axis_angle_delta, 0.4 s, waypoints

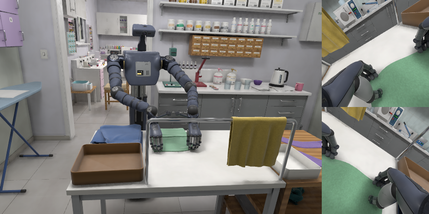R 704 -16 18, 5 13 -99, 99 -14 4, 32, tips 14 23 125, 21 69 125, 4 72 126, -13 71 121, -27 72 109. L 730 162 17, 2 -14 -99, -99 12 -3, 34, tips 15 -22 124, 21 -70 125, 4 -70 125, -13 -70 122, -28 -75 110. Base. Camera 1730 -333 614, -91 28 -31, 28 96 4

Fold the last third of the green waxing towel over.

right position: -0.6 0.0 -0.5; rotation: -0.52 0.86 -0.05 0.2; gripper: 1.9; thumb: 0.1 0.6 -0.1; index: 0.0 -0.8 0.0; middle: 0.0 -0.7 -0.1; ring: 0.0 -0.8 0.0; little: 0.0 -0.8 0.0
left position: -0.6 0.1 -0.5; rotation: 0.07 1.00 0.05 0.2; gripper: 2.3; thumb: 0.0 -0.5 0.0; index: 0.0 0.6 0.0; middle: 0.0 0.8 0.0; ring: 0.0 0.9 0.0; little: 0.0 0.6 0.0
base: 0.0 0.0 0.0
